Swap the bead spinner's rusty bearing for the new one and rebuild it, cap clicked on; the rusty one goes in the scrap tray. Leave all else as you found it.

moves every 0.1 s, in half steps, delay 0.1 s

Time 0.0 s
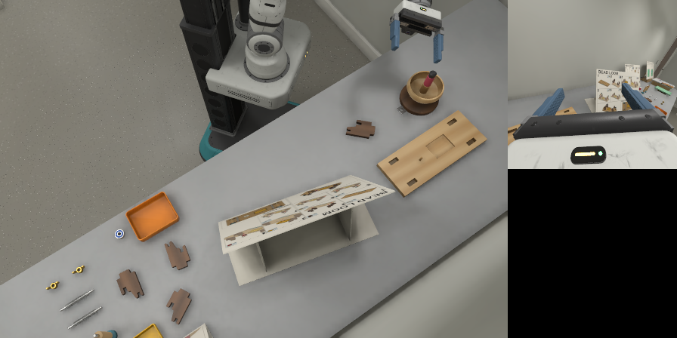C568 R592725413486508401407466510110e517681479

hold
E491501
E467503
E433506
E401508
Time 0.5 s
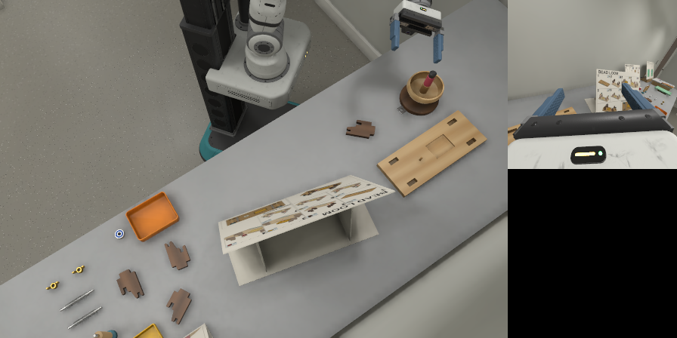C568 R592725413486508401407466510110e517681479

E378510
E371511
E380511
E404509
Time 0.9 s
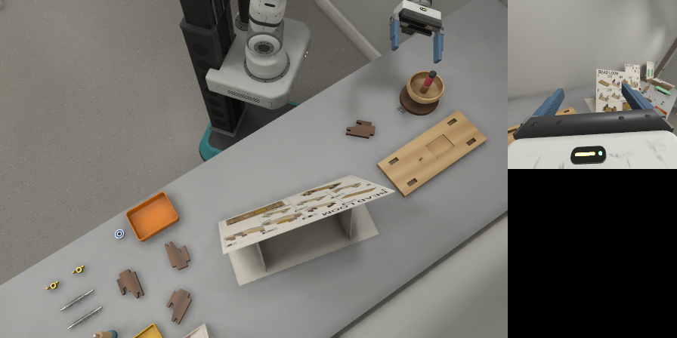C568 R592725413486508401407466510110e517681479

E440505
hold
hold
hold
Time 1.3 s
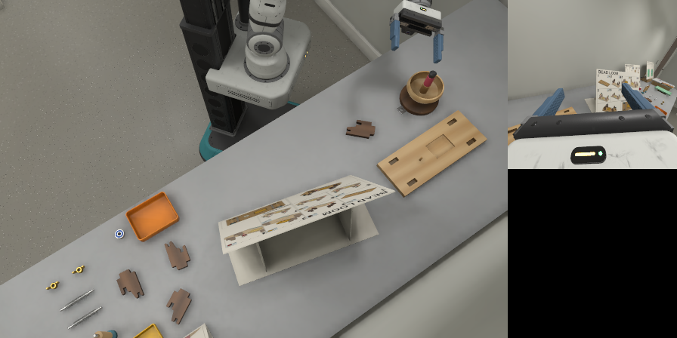C568 R592725413486508401407466510110e517681479

hold
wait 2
R503506505502496498460
R507514509506492499460
R513524518512484498460
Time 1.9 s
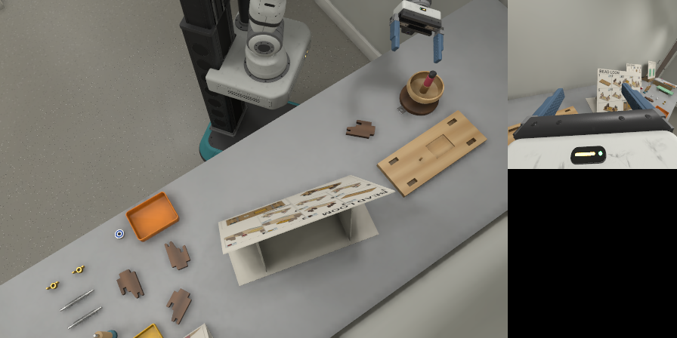C568 R593726414489510401406466507101e516681479

R519532525519478495460
R520538531521474495460
R521540533523474495461
R524540532523474495500
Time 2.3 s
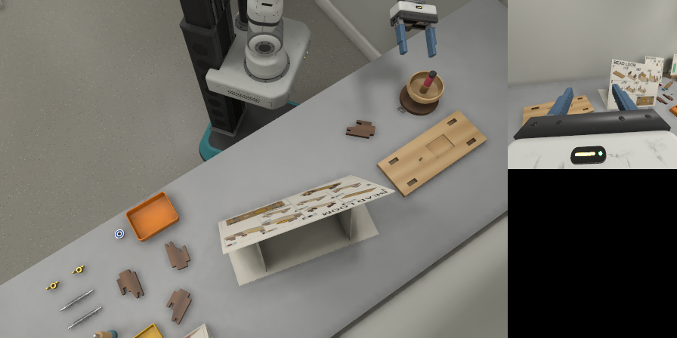C568 R597733419505522403406469488070e511680480

R524540532523472495500
R523540534523472495500
R523540536523474493500
R523540536523474493500
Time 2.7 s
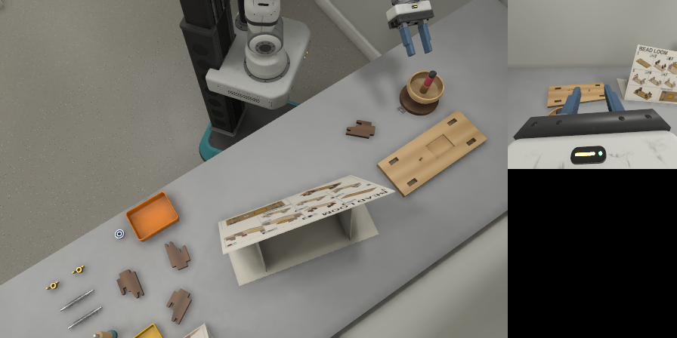C568 R602742426525538411409477465044e504679480

R521540533523472495500
R521538533521472495500
R521540535521474495500
R521538537523474495500
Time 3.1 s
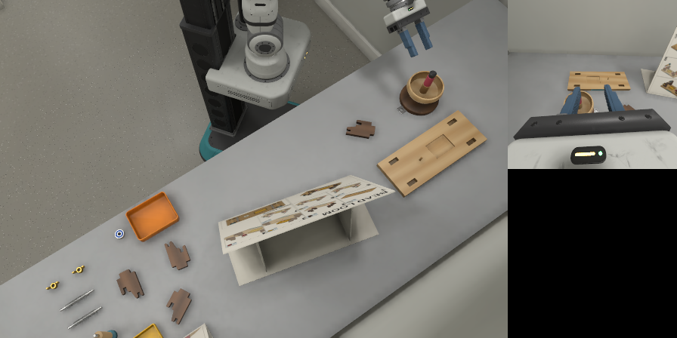C568 R607751434543549425418488445044e499679480

R519534535521476495500
R514524526515482496500
R510516516510488498500
R503508507
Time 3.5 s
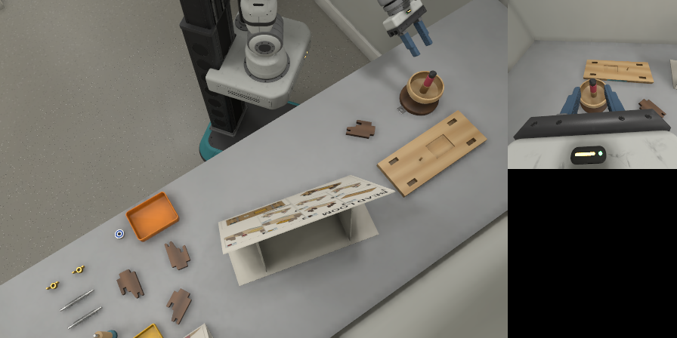C568 R610757441556557439427499432044e496679481

R500502502502498500500
hold
hold
R508510489
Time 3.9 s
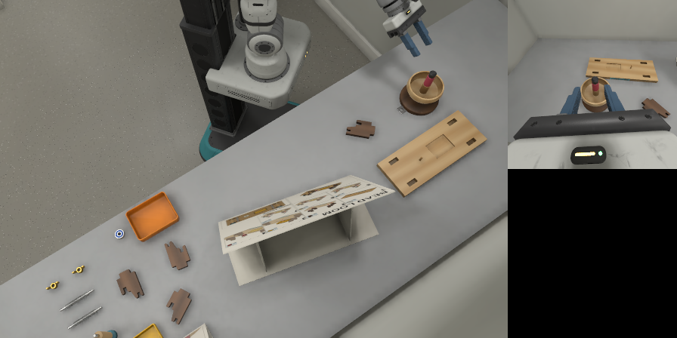C568 R610758441557558441428500431044e496679481

R518522476
R532540460
R538548451
R532540458
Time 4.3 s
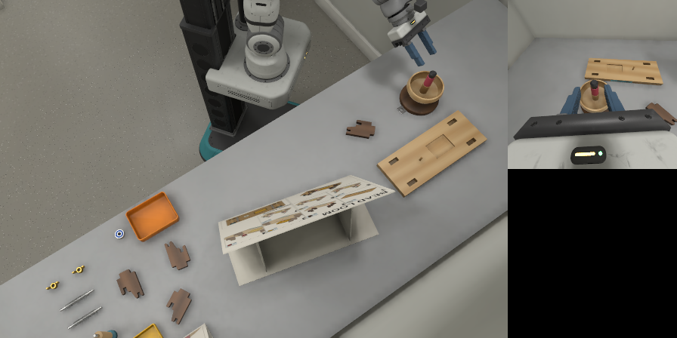C568 R616765433557558441428500431044e507680479

R522526473
R515516484
R510512485
R505506491
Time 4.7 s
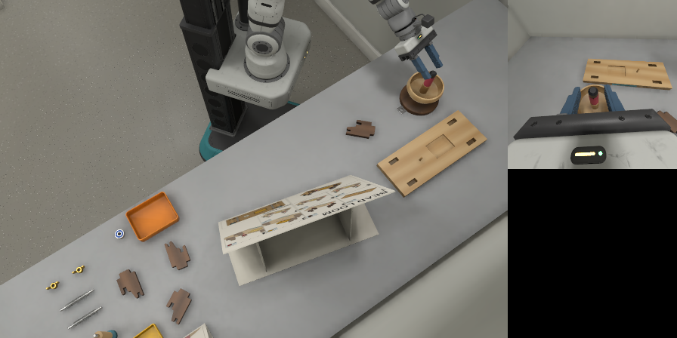C568 R620770429556558441428500431044e514680477

R502500498
hold
R500500502500500500460
R500500500500500500460
R500500500500500500460
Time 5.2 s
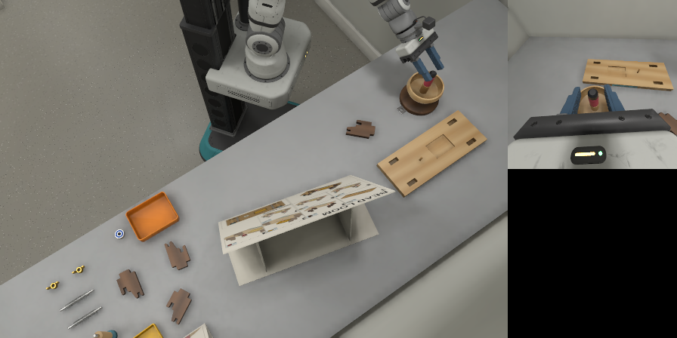C568 R621770428557558441428500431044e514681477

R500500500500500500460
hold
hold
hold
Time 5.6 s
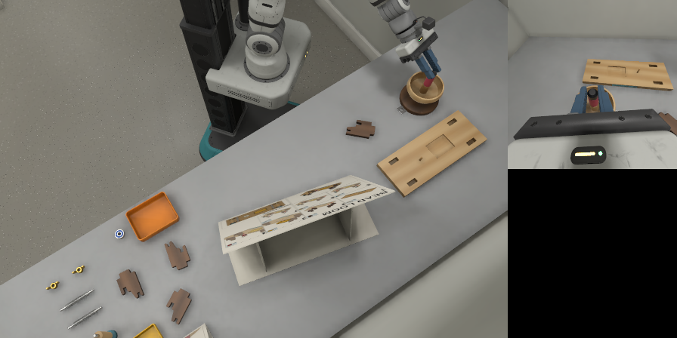C568 R620770428557558441428500431019e514681477

hold
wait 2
R500492502
R500486502
R500478502
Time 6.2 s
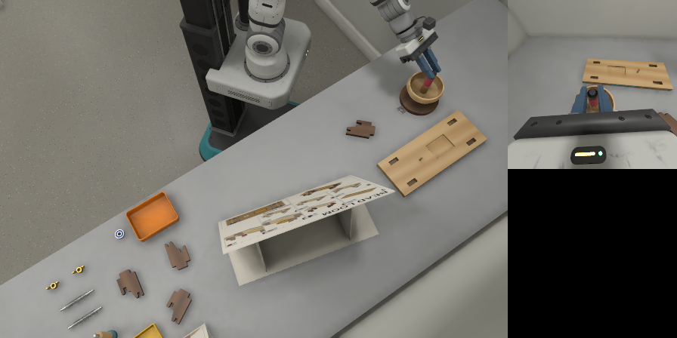C568 R621770428556559441428500431019e514681477

R500470502
R500474502
R502482498
R500488500
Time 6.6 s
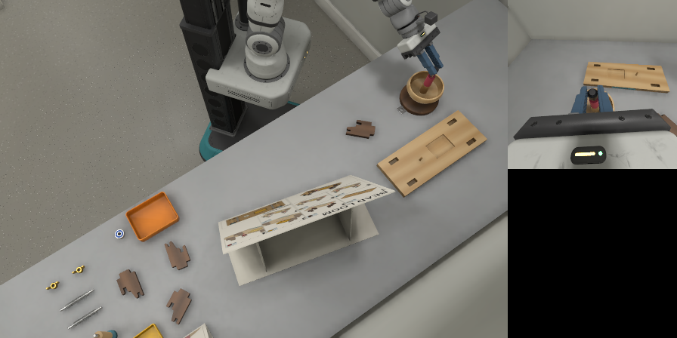C568 R621765428557558441428500431019e511680478

hold
hold
hold
R491504505500502500500
R480512511500506500500
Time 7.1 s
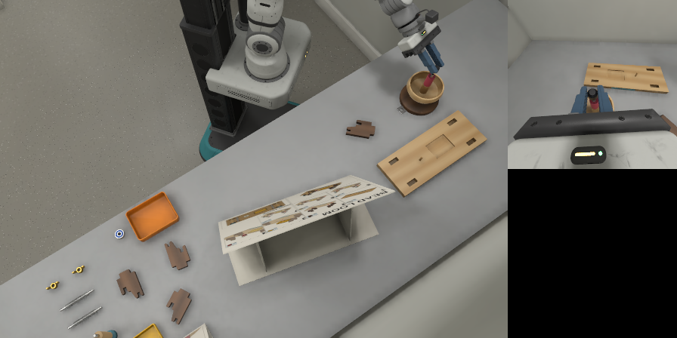C568 R620764429557558441428500431019e510680478

R468532524500512500500
R457554534500516500500
R452568539500518500500
R448574539500518500500
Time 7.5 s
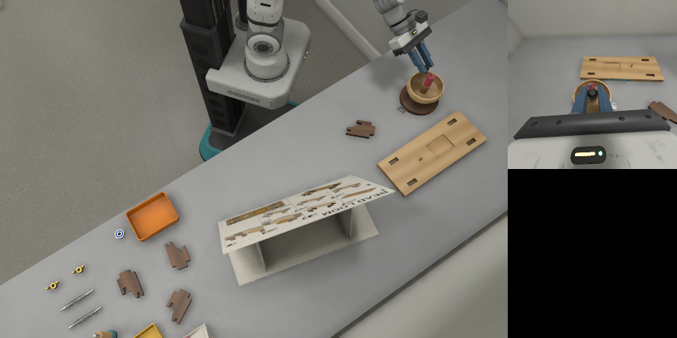C568 R614771433552558437423500437019e511680479

R448578539500518500500
R452580535500518500500
R463582529500514500500
R475580521502510500500
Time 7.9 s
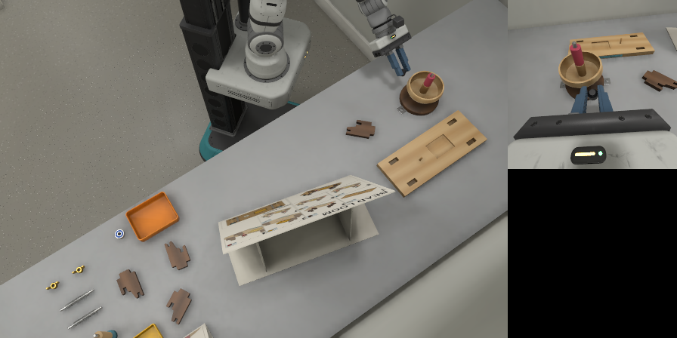C568 R602789442542557429414500449019e523682482

R488564510
R495542503
R498524500
R500516500
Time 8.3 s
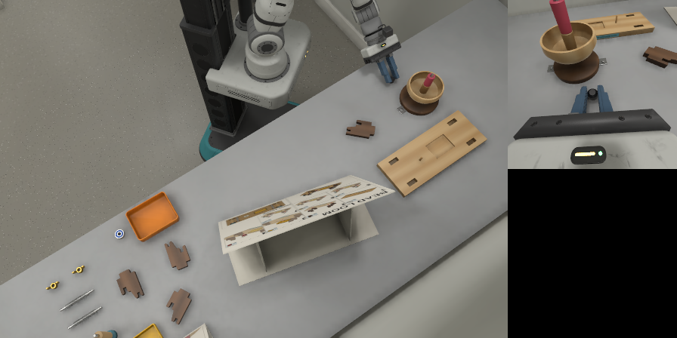C568 R599801444540558428412500452019e533685483

hold
hold
R500500500500500500500
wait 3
R500500500500500500525
hold
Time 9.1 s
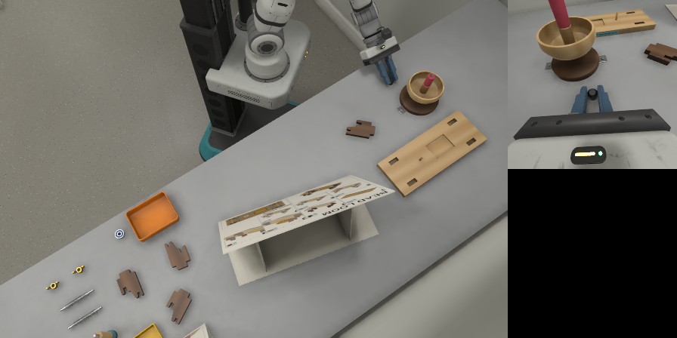C568 R599803444540557428412500452019e535686483

hold
hold
hold
hold
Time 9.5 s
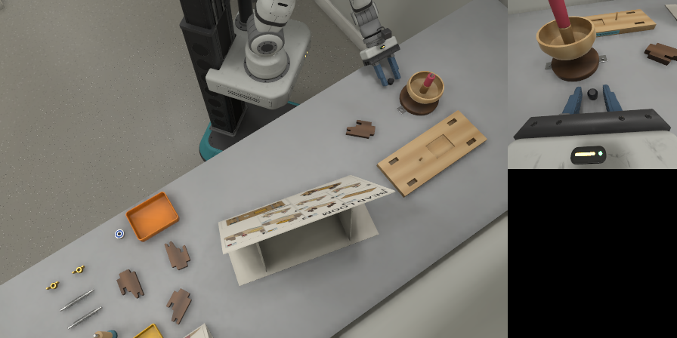C568 R599803444540557428412500452044e535686483

hold
R497490504
R497478508
R501454506502496500500
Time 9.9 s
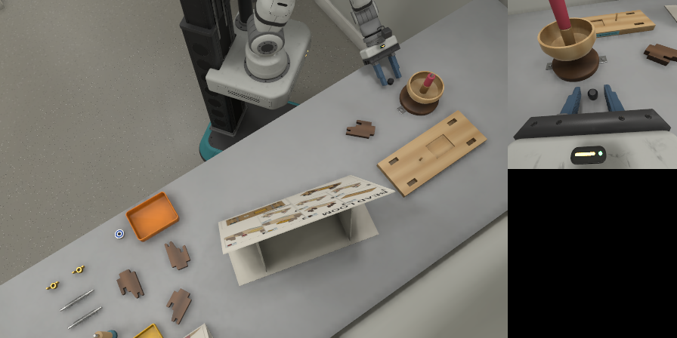C568 R599800445540557428412500452044e532685483

R512428500502490500500
R524416485500484500500
R539418471498478502500
R552424461498476502500
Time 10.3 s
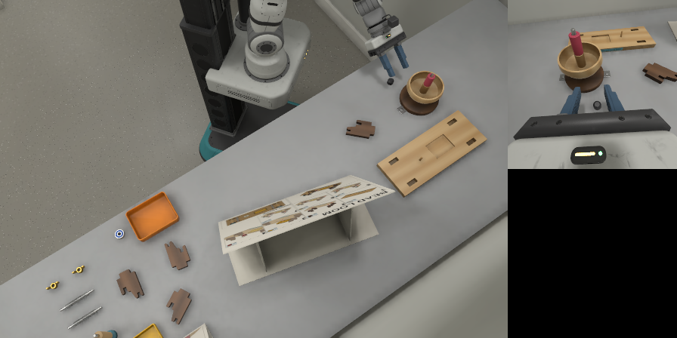C568 R603786443546558433417500444044e519681481

R557434454500476500500
R558462450500482500500
R554492449500488500500
R542512460
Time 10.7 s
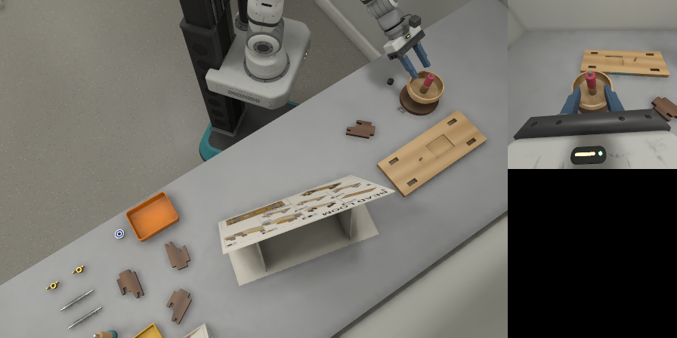C568 R617776432556558441427500431044e515681478

R526516474
R514512486
R512510490
R507506493
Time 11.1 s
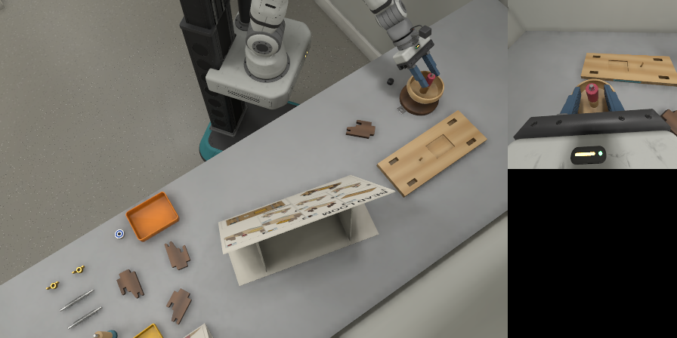C568 R621779428556558441428500431044e521682476

hold
hold
R498500500500500500460
R500500500500500500460
R500500500500500500460
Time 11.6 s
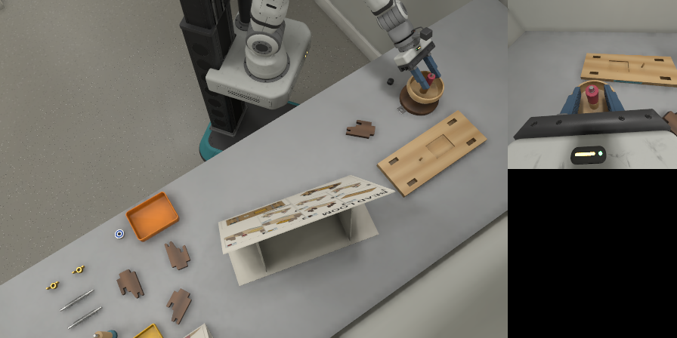C568 R621779427556558441428500431040e521682476

R500500500500500500460
hold
hold
hold
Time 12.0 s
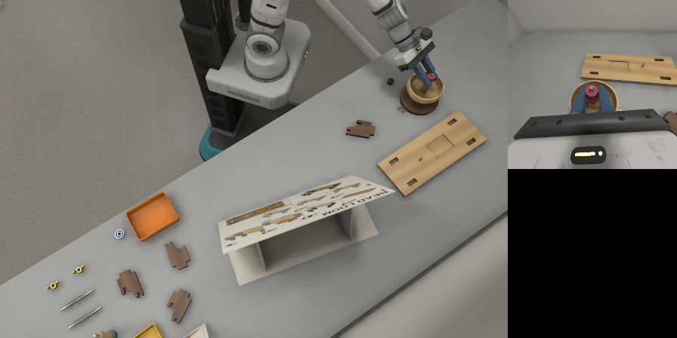C568 R621779427556558441428500431020e522682476

hold
R500490500
R500478500
R498462500
R498448500
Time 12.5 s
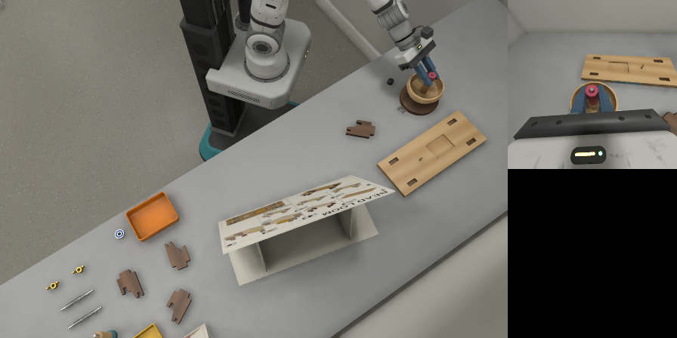C568 R621776427556558441428500431020e518681476

R500438500
R497440504
R491460521
R484488540
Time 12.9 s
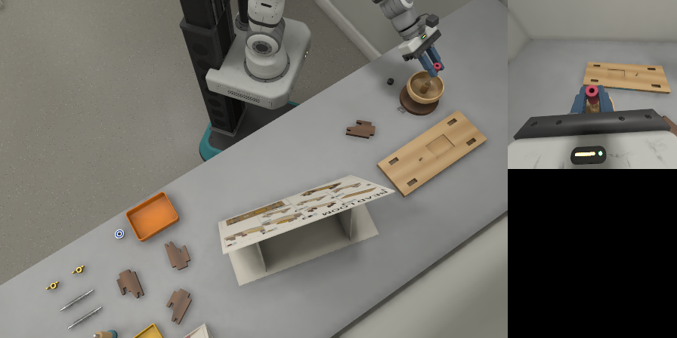C568 R621765428556558441428500431020e512680478

R478526555
R475558561
R474572563
R476574563
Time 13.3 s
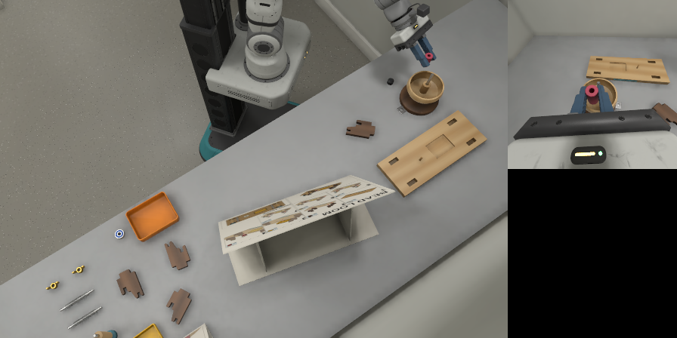C568 R616771440556558441428500431020e511680480

R477578561
R478580555500498500500
R482582542
R488580528
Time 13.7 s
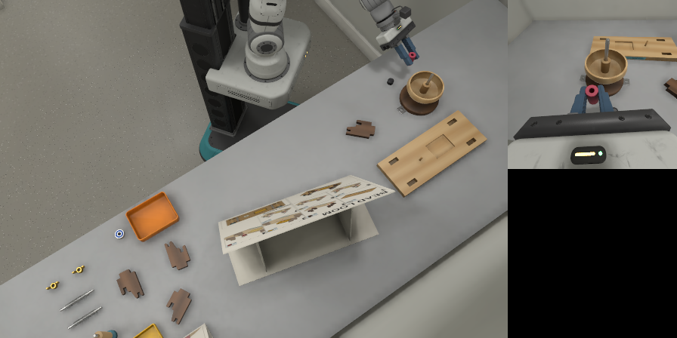C568 R611786451557558441428500431020e518681482

R496562516
R499540504
R498524500
R500516500
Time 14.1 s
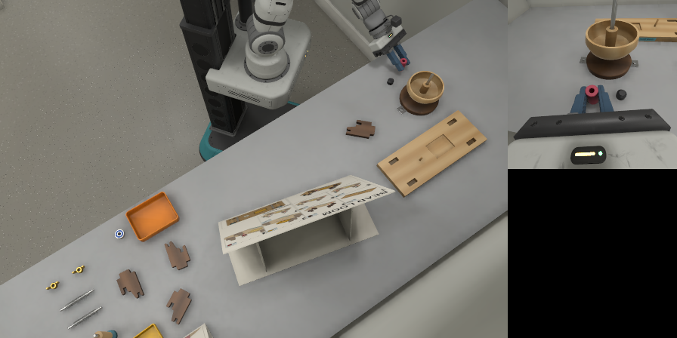C568 R610800455557558441428500430020e532685484

R500508500
hold
hold
R500500500500500500500
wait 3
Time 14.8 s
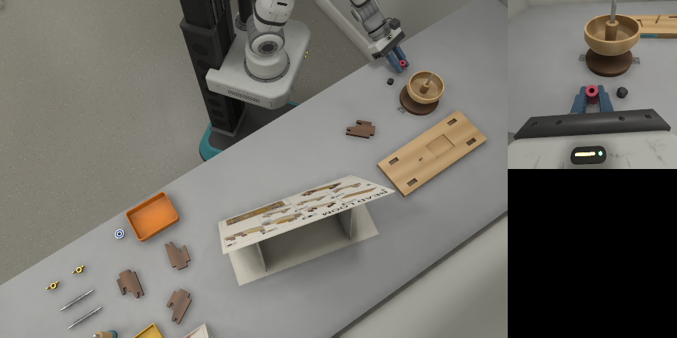C568 R610801455557557441428500430020e533685484

hold
hold
hold
hold
R500500500500500500524
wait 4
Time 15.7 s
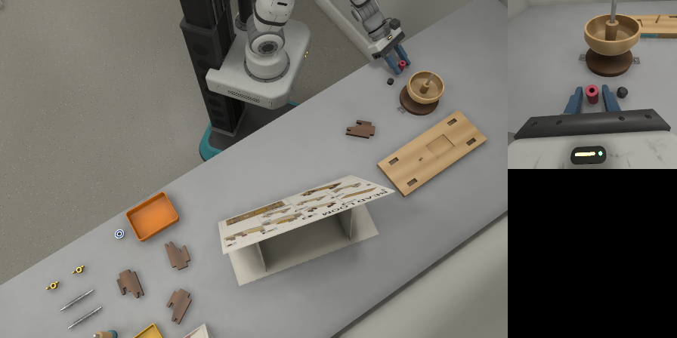C568 R610801455557557441428500430044e533685484

hold
R500496500
R495486503
R493472505
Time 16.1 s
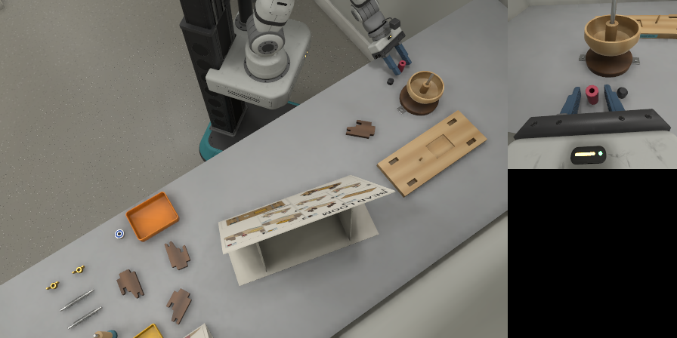C568 R610800455557557441428500430044e531685484

R492446497
R496428483500500500496
R504428456
R516440432
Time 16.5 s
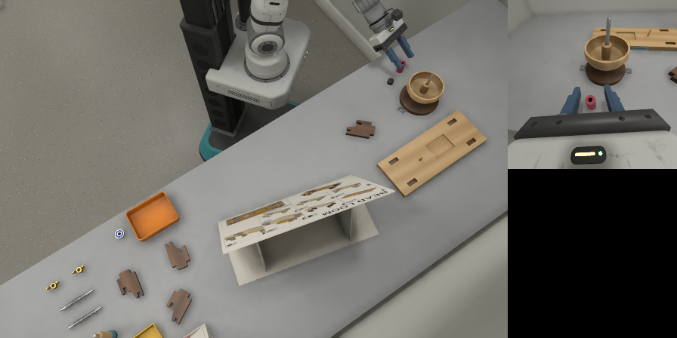C568 R609788453557557441428500430044e521682483

R526456417
R533472416
R537500427
R537522441
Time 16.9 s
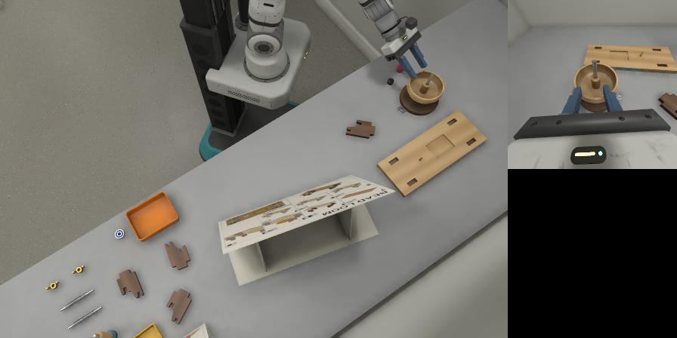C568 R616781434557558442428500430040e518681478

R528526464
R517520480
R510514489
R509512491
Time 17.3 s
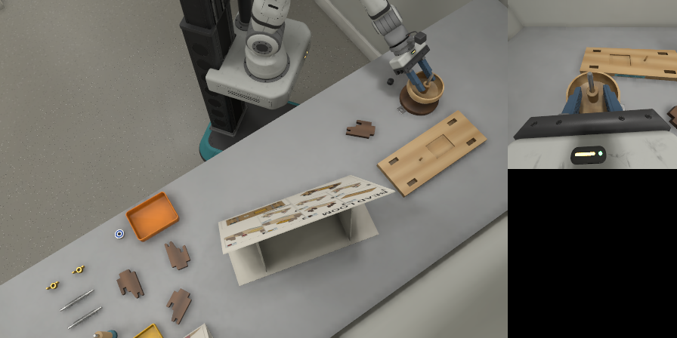C568 R620786428557557441428500430040e526683475

hold
R502502498
R500500500500500500460
hold
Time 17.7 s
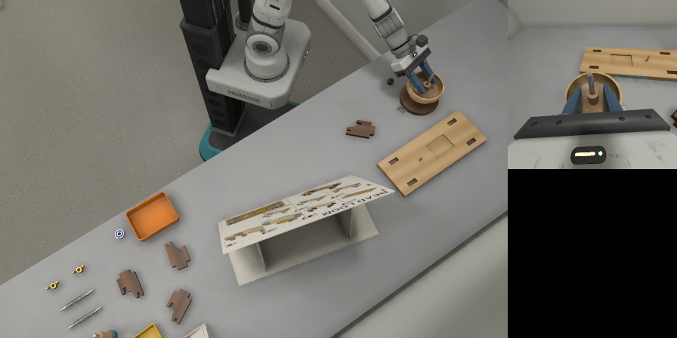C568 R621787428557557441428500430040e527684475

hold
hold
hold
hold
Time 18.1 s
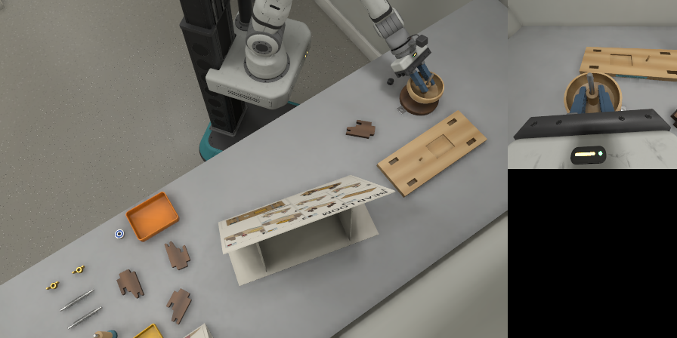C568 R621787428557557441428500430022e527684474

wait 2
R500486500
R500470500
R498448500
R498434500
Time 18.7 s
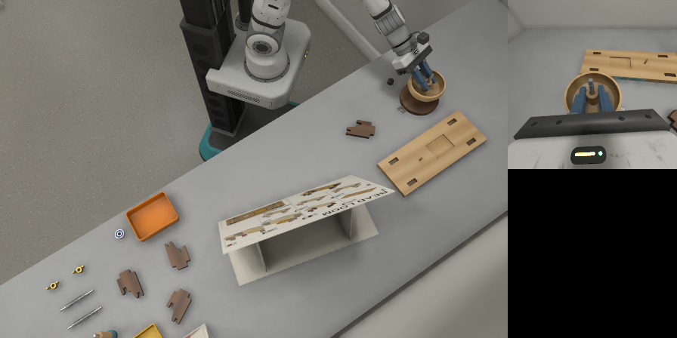C568 R621782428557558441428500430021e525683475

R500426500
R500424500
R500424500
R501426504
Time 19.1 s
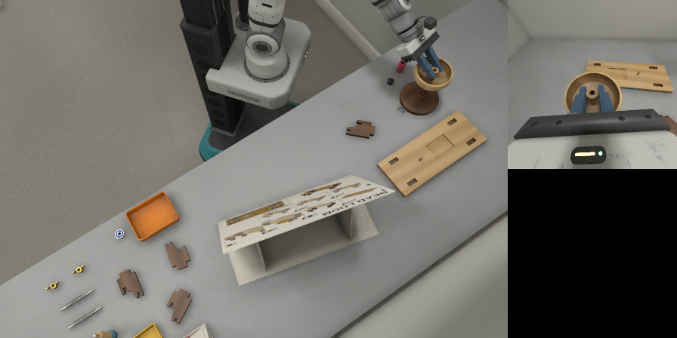C568 R621765428557558442428500430021e511680478

R511442532
R523464564
R530500581
R532534584
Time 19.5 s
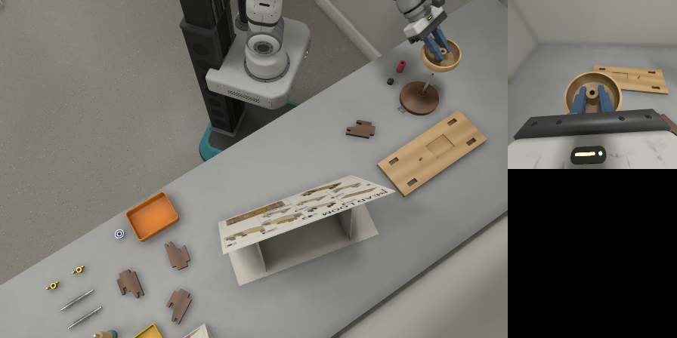C568 R625757439557557441428500430021e510680480

R531564577500500500500
R526580569
R522590558
R519594549
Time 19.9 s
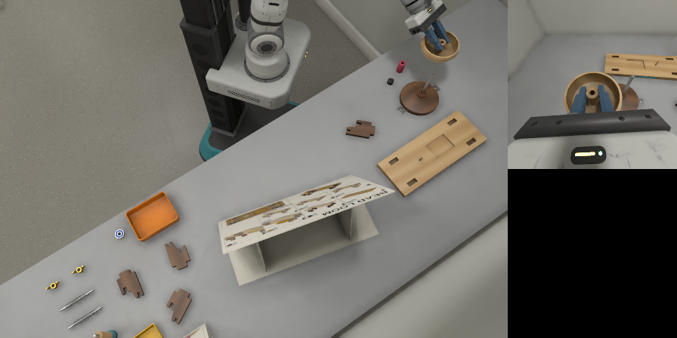C568 R630771453557557441428500431021e520682482

R514596541
R510594530
R506574517
R503550507
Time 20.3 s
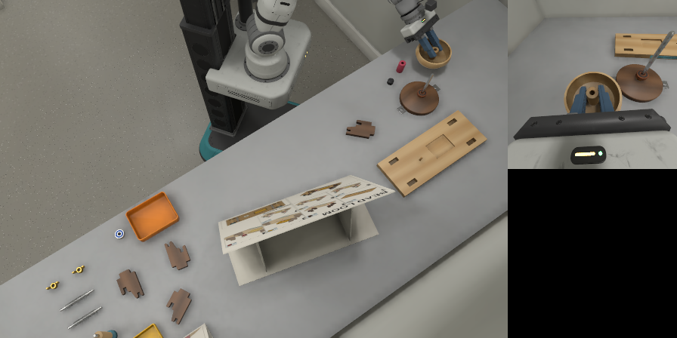C568 R633791460557557441428500431021e537687486

R498530500
R498518500
hold
R500502500
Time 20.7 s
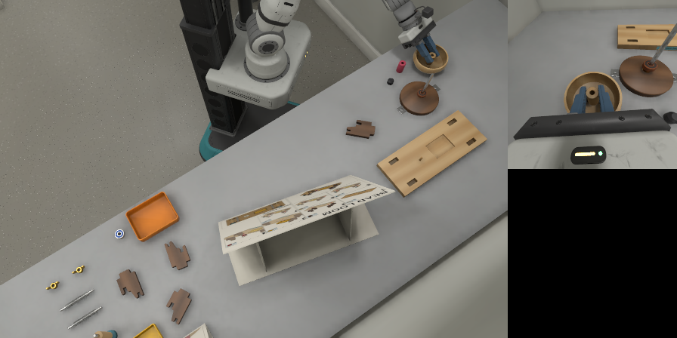C568 R633797461557557441428500430021e543690487

hold
hold
R500500500500500500500
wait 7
R500500500500500500519
hold
hold
hold
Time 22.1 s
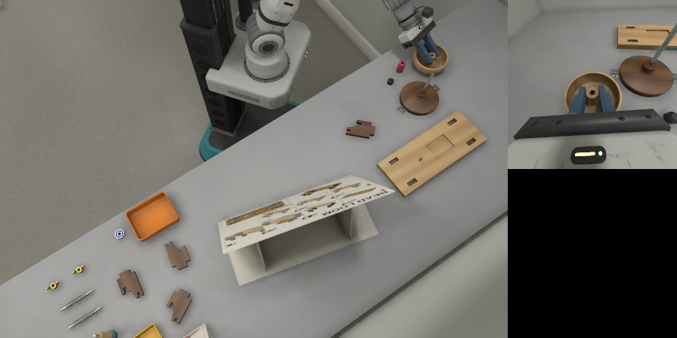C568 R633797461557557441428500430033e543690487

hold
hold
R498496502
R495484505
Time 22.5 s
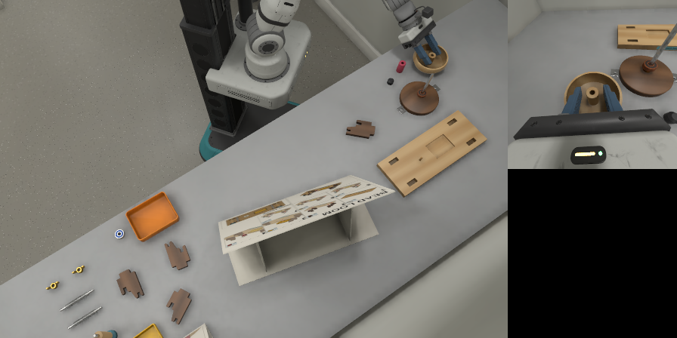C568 R633796461557557441428500430040e543690487

R485470508500500500510
R460458508
R442456497
R437472460
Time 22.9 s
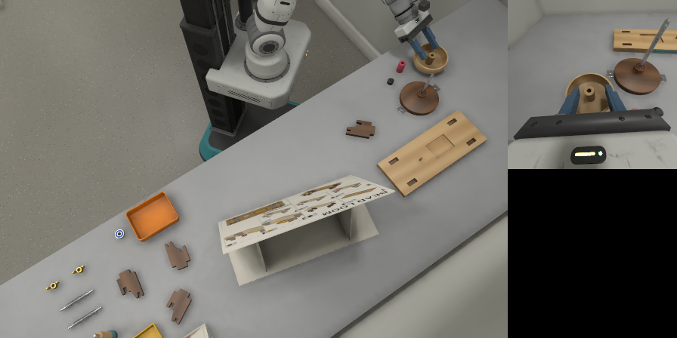C568 R627790462557557441428500430051e536687487

R445492421
R456504399
R469508396
R492520406
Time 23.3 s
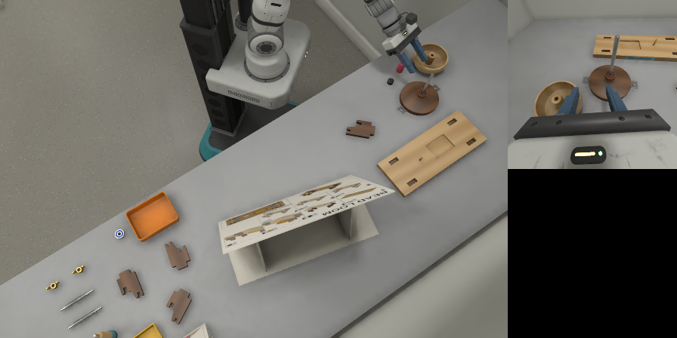C568 R617788445557557441428500430050e525683481

R510530419
R520530444
R519522468
R517514482500500500500
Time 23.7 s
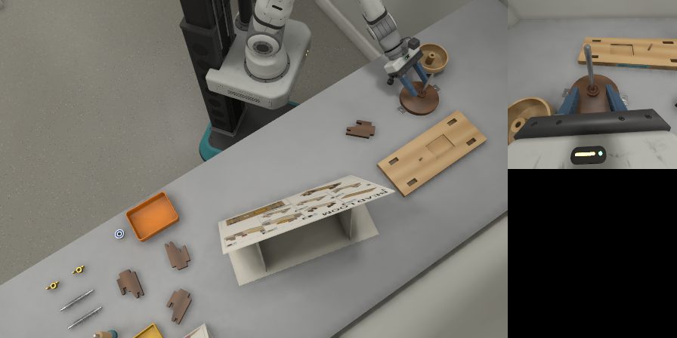C568 R619794430557558441428500430050e532685474

R512510488
R507506493
hold
hold
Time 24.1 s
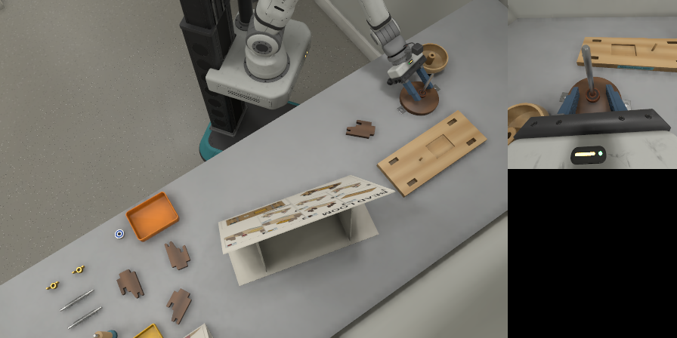C568 R621796428557558441428500430050e535686473

R498498502500500500460
R500498502500500500460
R500500500500500500460
R500500500500500500460
R500500500500500500462
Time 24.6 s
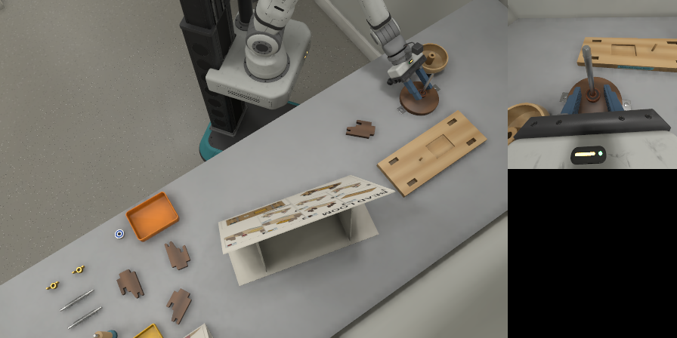C568 R621796428557558441428500430034e535686473

hold
hold
hold
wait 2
R500484500
